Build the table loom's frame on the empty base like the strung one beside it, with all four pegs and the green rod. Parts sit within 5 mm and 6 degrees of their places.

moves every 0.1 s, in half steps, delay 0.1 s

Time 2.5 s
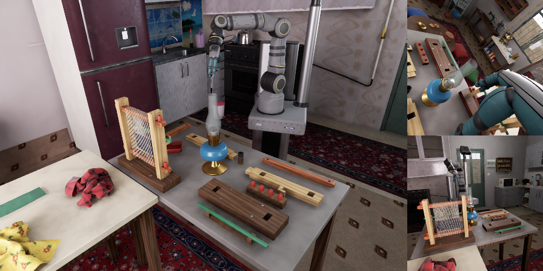C528 R508583554500600500467500406080t513490603i518589604m503590605e586547603

hold
hold
hold
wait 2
R488522497501500497500t500503501i500497501m500497500
R479544492501502493500t500505501i500495501m500495500
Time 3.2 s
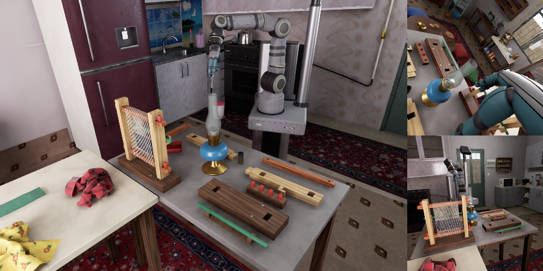C528 R508583554500600500467500406080t513490603i518589604m503590605e586547603

R468572488502502490500m500495500
R460594485500504487500t500505500i500495500m500495500
R454618486500506485500t500505500i500495500m500495500
R450640492498508481500t500502500i500499500m500499500
R453652498494512478500t500510501i500494501m500496500
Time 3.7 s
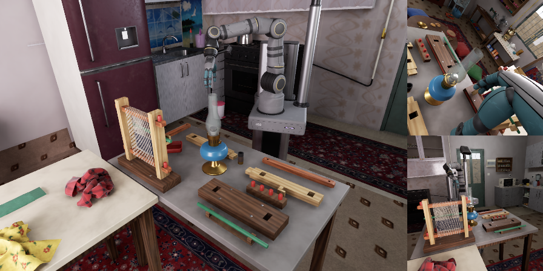C528 R503597552507600500465503406073t513497604i518581605m503583605e578547599

R459658506491514476500t500501500i500499500m500498500
R468660512488518475500t500506501i500496500
R477664517486520475500t500497499i500501499
R490664520483524473500t500498500
R499662522480528472500i500502500
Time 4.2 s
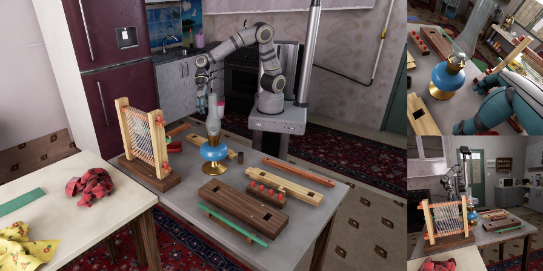C528 R496629553524597493457504410064t513502605i518577606m503580605e561551589

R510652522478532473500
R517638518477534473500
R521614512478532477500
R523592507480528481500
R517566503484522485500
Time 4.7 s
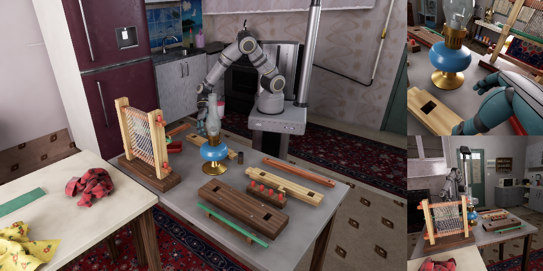C528 R499659557539588471439501421068t513499605i518580605m503580605e543561587

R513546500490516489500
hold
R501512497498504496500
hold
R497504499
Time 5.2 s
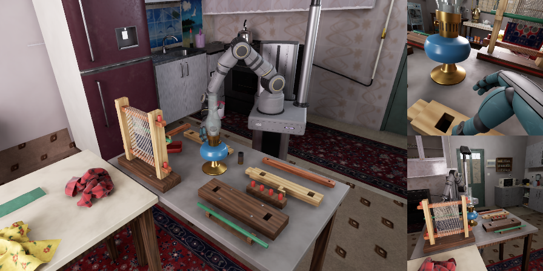C528 R502668557541582460430500428067t513499605i518580605m503580605e537566587

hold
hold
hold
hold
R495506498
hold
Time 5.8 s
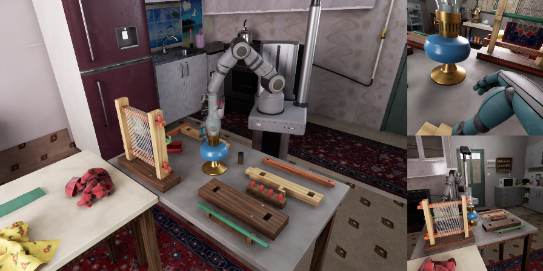C528 R502668557541582460430500429067t513499605i518580605m503580605e537566587

hold
hold
R491504519
R482504542500498500500
R472502573
R467500590498496501500
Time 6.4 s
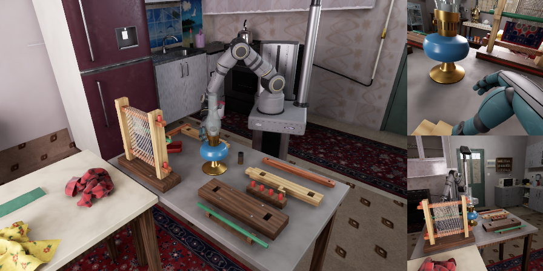C528 R501668559541582460430500428067t513499605i518580605m503580605e536567588

R467500595
R471502586
R477502566500498500500
R483502545
R489502525
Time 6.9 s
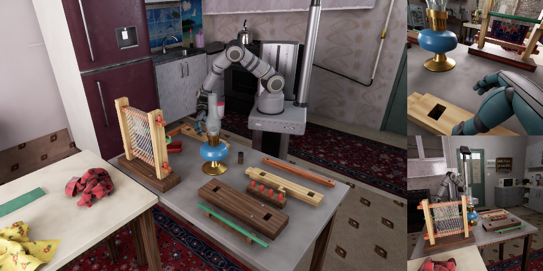C528 R495668577542582460432499427067t513499605i518580605m503580605e532571595

hold
hold
hold
R496512500
R496522500
R496536500
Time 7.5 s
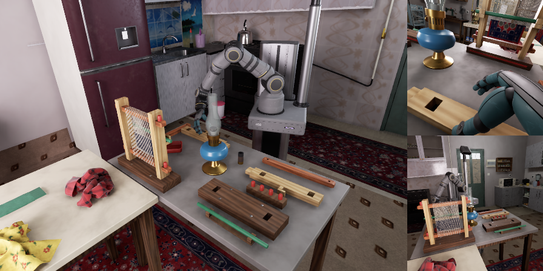C528 R494668580542582460432499427067t513499605i518580605m503580605e531572596

R497544497502500499500
R497548499
R497550499
R497546499
R497540499
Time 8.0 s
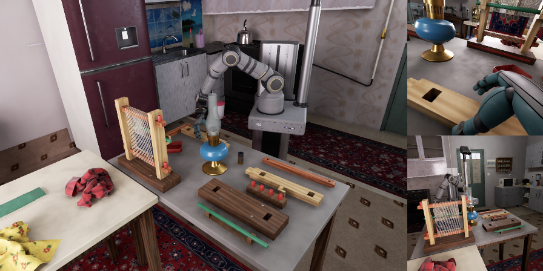C528 R494676580542582461432500427067t513499605i518580605m503580605e527577597

R497530499
R497520499
hold
hold
hold
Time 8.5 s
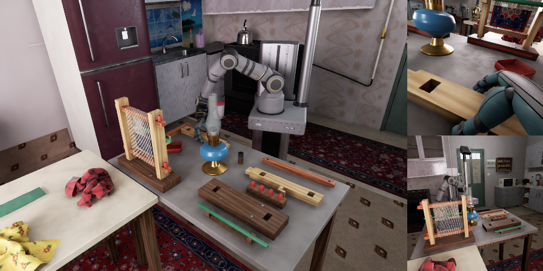C528 R494681580542582461432500427067t513499605i518580605m504580605e525580597

Rt500503500i500496500m499495501
hold
Rt500503500i500496500
Rt500503500i500496500m499495500
Rt500503500i500496500
Ri500496500m499499500
Rt500503500i500496500m499500500
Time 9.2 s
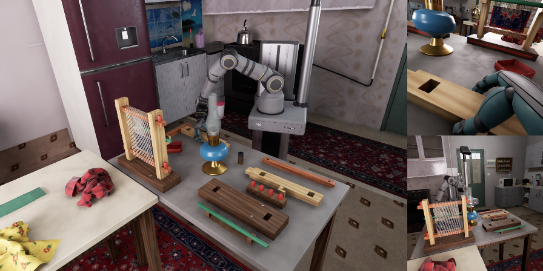C528 R494681580541582460432499427059t513503605i518574605m505578605e525581597

Rt500498500i500496500
Ri500496500
Ri500495500
Rt500498500i500495500
Ri500495500
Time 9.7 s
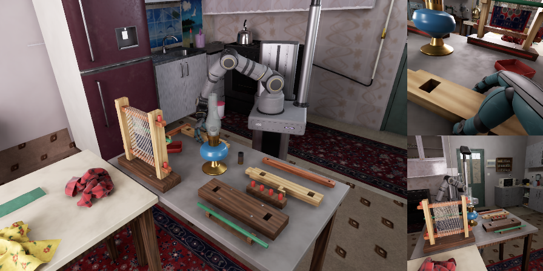C528 R494681580541582460432499427058t513502605i518568605m505579605e525581597

Rt500498500i500495500
Rt500501500i500498500m499498501
Rt500512500i500493498m499495500
Rt501524499i500487497m499491500
Rt502531496i500482495m499488499
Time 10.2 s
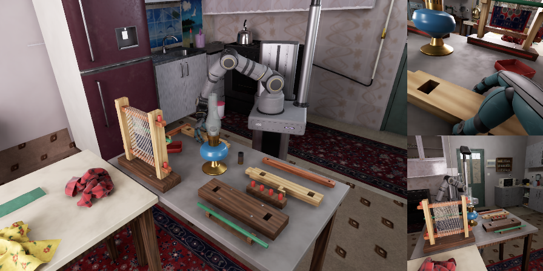C528 R494681580541582460432499427055t513502605i518563605m505578605e525581597

Rt502528496
R498502501t502529495i499478494m499491500
R498496501t502529494i498475493
R498484501i498474492m499497500
R497470499m500499500
